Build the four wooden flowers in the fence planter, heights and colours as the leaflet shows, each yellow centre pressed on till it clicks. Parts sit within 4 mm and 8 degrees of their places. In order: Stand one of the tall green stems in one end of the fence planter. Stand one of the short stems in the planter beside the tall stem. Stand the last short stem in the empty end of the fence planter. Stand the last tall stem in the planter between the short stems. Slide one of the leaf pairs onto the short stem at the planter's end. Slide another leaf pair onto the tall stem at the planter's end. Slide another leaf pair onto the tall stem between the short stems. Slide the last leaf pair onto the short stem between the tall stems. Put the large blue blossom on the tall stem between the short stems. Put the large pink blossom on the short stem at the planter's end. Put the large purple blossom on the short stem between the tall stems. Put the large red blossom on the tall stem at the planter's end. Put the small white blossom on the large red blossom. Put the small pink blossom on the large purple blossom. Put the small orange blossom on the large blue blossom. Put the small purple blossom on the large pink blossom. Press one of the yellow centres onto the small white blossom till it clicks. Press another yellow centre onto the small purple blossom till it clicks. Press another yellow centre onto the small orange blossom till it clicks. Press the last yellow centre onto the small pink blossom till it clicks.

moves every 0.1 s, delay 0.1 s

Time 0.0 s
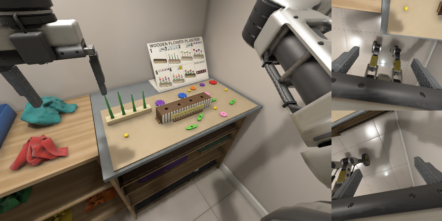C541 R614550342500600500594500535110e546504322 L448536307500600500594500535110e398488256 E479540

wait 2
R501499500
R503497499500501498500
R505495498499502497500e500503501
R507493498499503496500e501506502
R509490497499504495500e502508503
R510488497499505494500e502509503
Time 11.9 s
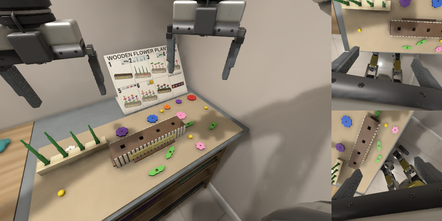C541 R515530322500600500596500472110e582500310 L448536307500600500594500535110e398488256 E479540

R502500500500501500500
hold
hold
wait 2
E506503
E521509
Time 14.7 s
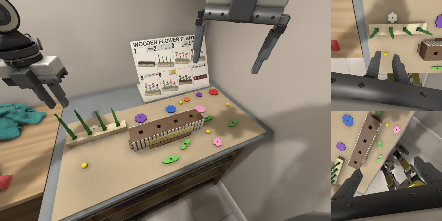C544 R528529319500600500591500458110e592499299 L418561323500600500599500513025e383504261 E487544

L477514505
L485509503500501500500
L493505501
hold
L500500500
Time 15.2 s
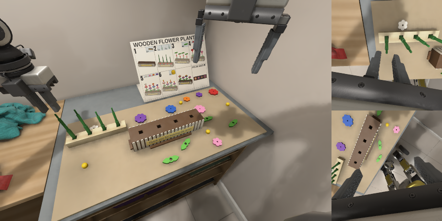C544 R528529319500600500591500458110e592499299 L409567325500600500599500511025e379509259 E487544

hold
L500501500
L500506501
L500514501
L500524501
L500532500e500509504
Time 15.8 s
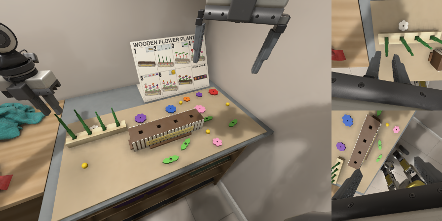C544 R528529319500600500591500458110e592499299 L408571325500600500599500512025e379510259 E487544

L500533500
L500530500
L500523500
L500515499
L500507500
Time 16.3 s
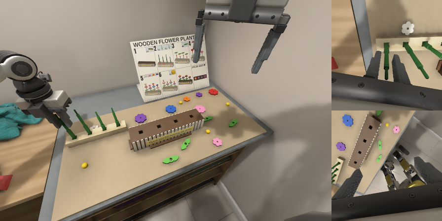C544 R528529319500600500591500458110e592499299 L409587325500600500599500512025e379516261 E487544

L500502500500500500475
hold
L500500500
hold
L500498500
L500491500
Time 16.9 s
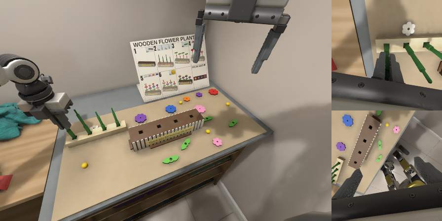C544 R528529319500600500591500458110e592499299 L408588325500600500599500512008e379517261 E487544

L500482500
L500472500
L501463500e502483497
L503452500
L506445500
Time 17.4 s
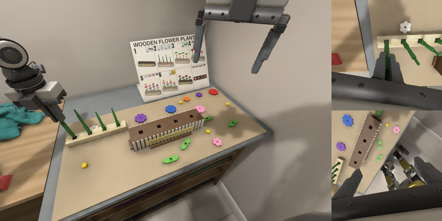C544 R528529319500600500591500458110e592499299 L409576325500600500599500512008e379512259 E487544

L513444501
L522448501e514476507
L536460501e518477512
L547475502e521482517
L555492503e524488522
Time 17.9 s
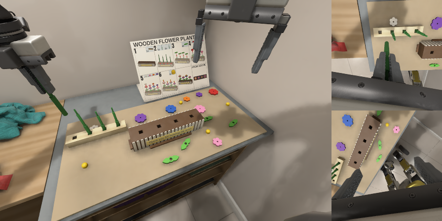C544 R528529319500600500591500458110e592499299 L419548325500600500599500512008e385500262 E487544

L559504503e526492524
L560512503500500500500e528496525
L559517503e531499526
L557523502e531503525
L553527502e531506524
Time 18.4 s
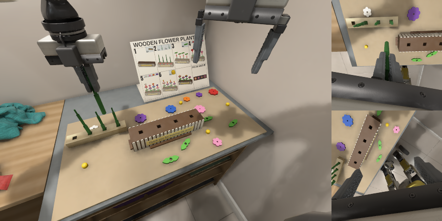C544 R528529319500600500591500458110e592499299 L450551327499600500599501512008e400496275 E487544

L542531502
L530533502
L516528501
L506520500
L502510500
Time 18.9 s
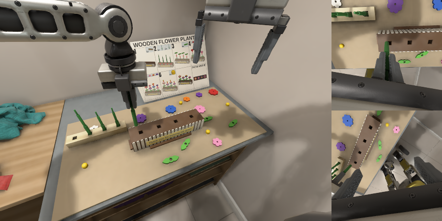C544 R528529319500600500591500458110e592499299 L471567327499600500599501512008e413502285 E487544

L500503500
hold
hold
L504504497
L508508493501500500500
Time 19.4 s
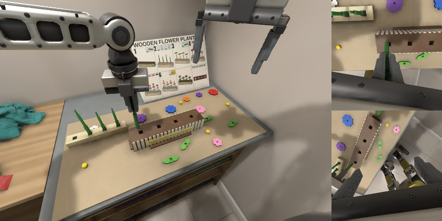C544 R528529319500600500591500458110e592499299 L471569327500600500599500512008e413503286 E487544

L507509495
L502507498
L500507500
L500507500
hold
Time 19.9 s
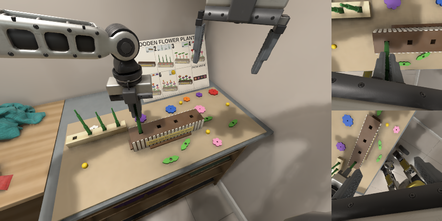C544 R528529319500600500591500458110e592499299 L473574325500600501599500512008e414504287 E487544

hold
hold
L500508500e502501501
L500517500e502505502
L500519500e502507503
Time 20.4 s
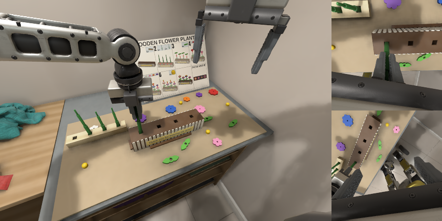C544 R528529319500600500591500458110e592499299 L473577325500600501599500512008e414505287 E487544

L500515500
L500509500
L500503500500500500510
hold
hold
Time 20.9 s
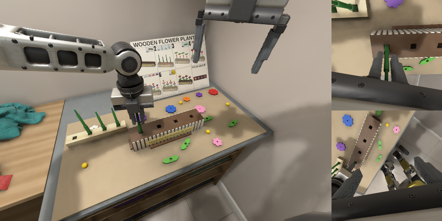C544 R528529319500600500591500458110e592499299 L473582325500600501599500512018e415508288 E487544

hold
L500498500
L500490500
L500479500500502500500
L499465500500505500500
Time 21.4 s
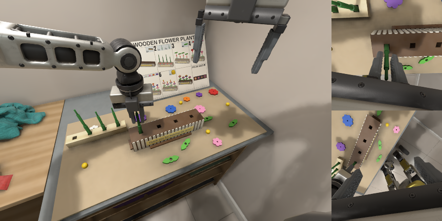C544 R528529319500600500591500458110e592499299 L473579325500600501599500511018e415507288 E487544

L497454501500507500500
L494448502500510500500e497478490
L489449503500511500500e496479489
L482462504499511500500
L474480506499510500507
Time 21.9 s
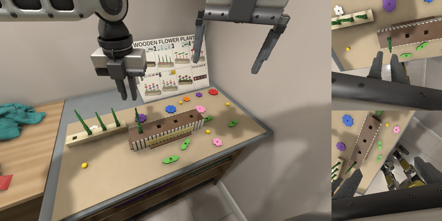C544 R528529319500600500591500458110e592499299 L470554326500600501600500495018e412497283 E487544

L464502509500510500500
L457519511500512500500
L454532511500513500500e474519492
L455537511500513501500e477520492
L459536510500511501500e482519494
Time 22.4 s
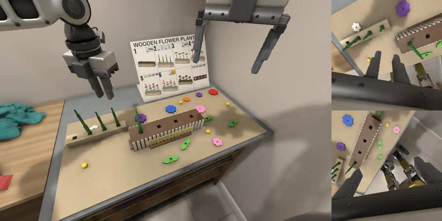C544 R528529319500600500591500458110e592499299 L448561332500600501596500473025e401502278 E487544

L465532508500509500500
L475524506500506500500
L484516504500503501500
L493507502
L498502500500500500500
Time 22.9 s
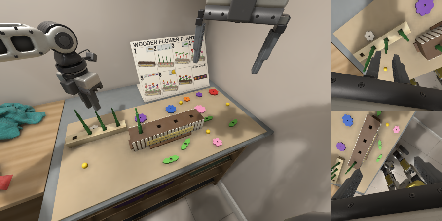C544 R528529319500600500591500458110e592499299 L434574335500600500592500461025e394511276 E487544

hold
hold
L501508500
L501518500
L500528500
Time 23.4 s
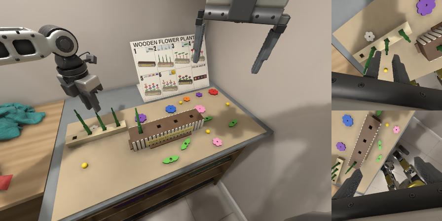C544 R528529319500600500591500458110e592499299 L434577335500600500592500461025e393512276 E487544

L500533500
L500528500
L500519500
L500509500
L500503500500500500475e501497500
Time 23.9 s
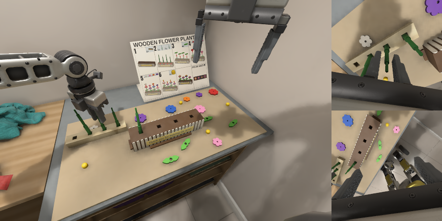C544 R528529319500600500591500458110e592499299 L434591335500600500592500461025e393519278 E487544

hold
hold
hold
L500499500
L501492500
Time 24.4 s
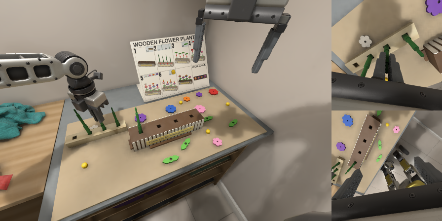C544 R528529319500600500591500458110e592499299 L434590335500600500592500461008e394518278 E487544

L501484500
L500475500
L501468500
L503459500
L507453500e505478498
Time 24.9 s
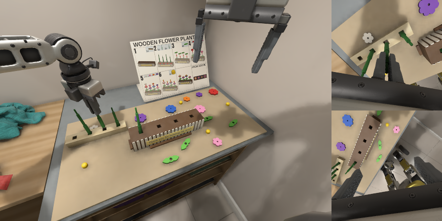C544 R528529319500600500591500458110e592499299 L435578335500600500592500461008e394514277 E487544

L516456500e511477502
L526465500
L538480500
L548494500
L553506500e532498519
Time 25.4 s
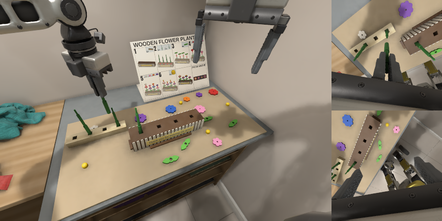C544 R528529319500600500591500458110e592499299 L448560335500600500592500461008e400504279 E487544

L555512500e535500519
L555516500e536505518
L554518500e538508517
L547517500e535509514
L539515500e530508510
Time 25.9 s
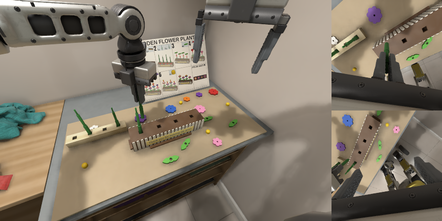C544 R528529319500600500591500458110e592499299 L478568335499600500592500461008e420505289 E487544

L528510500
L518507500
L509503501
hold
L500500500
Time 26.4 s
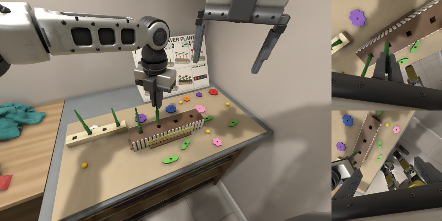C544 R528529319500600500591500458110e592499299 L489572335500600500592500461008e431509293 E487544

hold
L500501499
L501504494
L503508490501500500500
L503508493
L501507497
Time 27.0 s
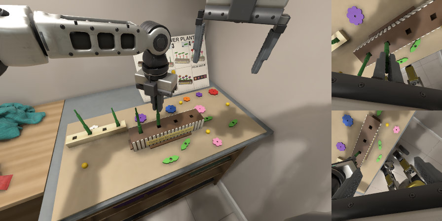C544 R528529319500600500591500458110e592499299 L490574332500600501592501461008e430509292 E487544

L500507500
L500507500
L500504500
L500502500
hold
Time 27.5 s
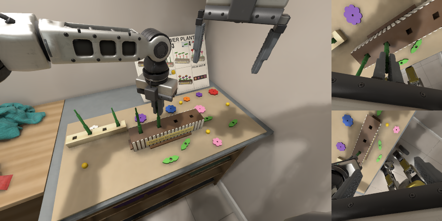C544 R528529319500600500591500458110e592499299 L490577332500600501592500461008e430511293 E487544

hold
L500508500
L500516500
L500519500
L500516500
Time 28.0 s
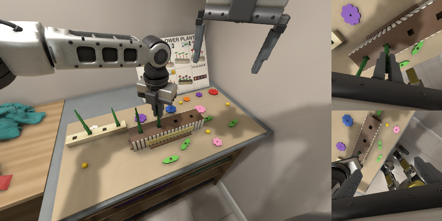C544 R528529319500600500591500458110e592499299 L490582332500600501592500461008e430513293 E487544

L500509500
L500503500500500500510
hold
hold
hold
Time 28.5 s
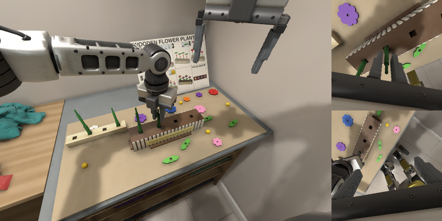C544 R528529319500600500591500458110e592499299 L490585332500600501592500461018e431515294 E487544

L500498500e500496499
L500490500e500491498
L500481499
L499470494
L497461486
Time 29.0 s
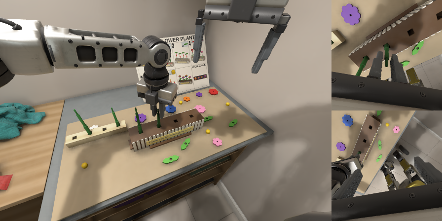C544 R528529319500600500591500458110e592499299 L490579331500600501592501461018e430512293 E487544

L494458474
L491461463e478471485
L489468454e475473483
L488475449499500500500e474478482
L487482446e475482481
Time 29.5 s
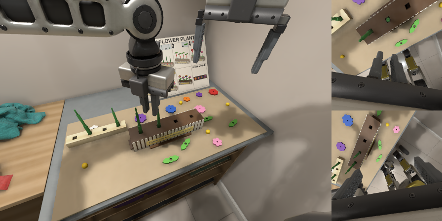C544 R528529319500600500591500458110e592499299 L486559313500600502592501461018e420499287 E487544

R499501500500500500460 L487487444e477485481
R492504502501499500460e495495501 L487491443e479487482
R483509504501498500460e489490503 L487494444e481488482
R472516507502496499460e480492510 L487497450e485490484
R462522510503494499461e470496517 L489499458
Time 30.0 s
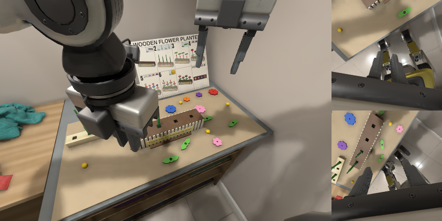C544 R523532321500600501592500460049e590497300 L478553283500600502592501461018e408490276 E487544

R455526513504492498500 L493500470
R451528514505490498500 L496500480
R449529514506489499500 L498500490
R448529514507489500500
R448529514507488500500
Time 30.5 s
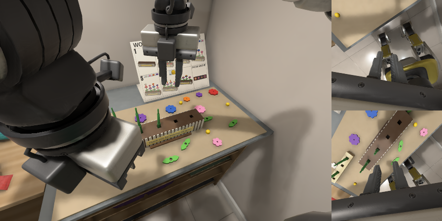C544 R497547328503599510597499477025e569497310 L475553271500600501592500461018e404487272 E487544

R448529514507488499500
R448529514507488499500
R447529514507488500500
R448529514506489501500
R449528514506490501500
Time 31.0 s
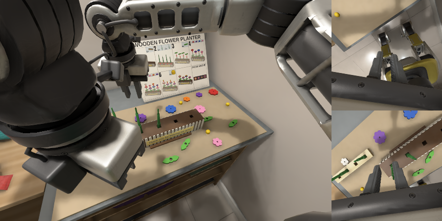C544 R469563335501597522600499498025e542504315 L475553271500600501592500461018e404487272 E487544

R453526513505491501500
R460522511504493501500
R471515508503496501500
R482510505502498501500
R491505503
